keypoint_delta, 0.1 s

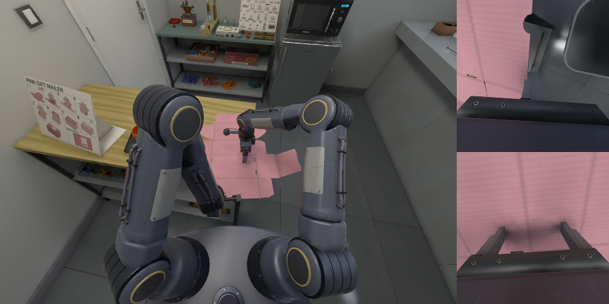R 77 702 502, 0 100 0, -1 0 100, 100. L -56 721 253, -1 95 32, 1 32 -95, 0. Base. Head 0 54. Camera 717, 0 81 58, 100 0 0

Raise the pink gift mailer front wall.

R500508500499499504499500495 L499470505501499507501498507 B500500500 E500499
